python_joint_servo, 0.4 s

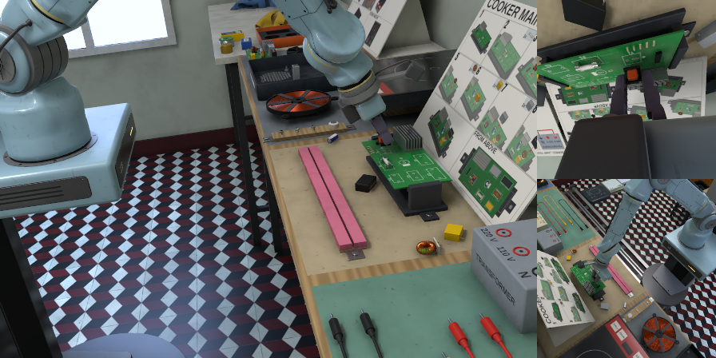R joints 26 50 18 102 -59 10 -144, 652 -119 79, 43 -1 -90, 2 100 0, 19. Torso joints 543. Camera 383 -993 469, 6 89 -45, 99 -12 -10
arm.servo_j([0.448, 0.872, 0.322, 1.776, -1.029, 0.181, -2.513])
arm.gripper.move(0.019)
torso.move(0.543)

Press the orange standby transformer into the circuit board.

arm.servo_j([0.443, 0.876, 0.317, 1.775, -1.034, 0.173, -2.510])
arm.gripper.move(0.000)
